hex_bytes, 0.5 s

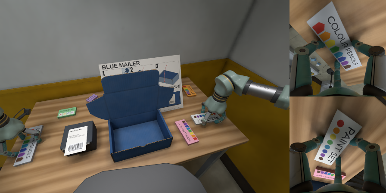R 335 530 412, 0 100 0, 20 0 -98, 71, tips 0 -49 146, 34 22 146, -35 22 146. L -531 529 275, 0 100 0, 95 0 32, 75, tips 0 48 147, 38 -24 146, -38 -24 147. Base. Camera 1325, 0 67 74, 100 0 0

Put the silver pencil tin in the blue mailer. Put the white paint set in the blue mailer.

7FB7FF6B68008008009A68007F37FF81B7E37FF7E17E78067FE8086B98008008009978007EF7F880082A8037ED824803800800800
